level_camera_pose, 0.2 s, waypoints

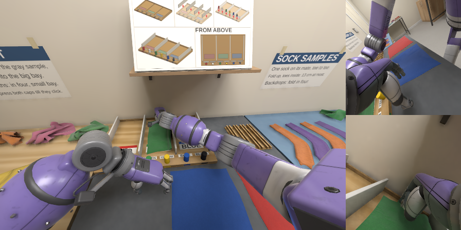R -104 457 585, -24 88 42, -19 -46 86, 0, tips 21 44 80, 18 47 124, 6 43 74, -10 40 66. L -64 402 155, 0 100 0, -99 0 -10, 66, tips 15 -6 124, 23 -87 125, 6 -87 126, -10 -40 66. Base. Head -28 36. Camera 494, 0 59 81, 100 0 0
R474614396476588542481454586000t500500500i500500500m500500500r500500500 L484600289500600500401500490066t500500500i500500500m500500500r500500500 B500500500 E500500

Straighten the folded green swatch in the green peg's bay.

R474615396476588542481454586000t500500501i500501501m501500500
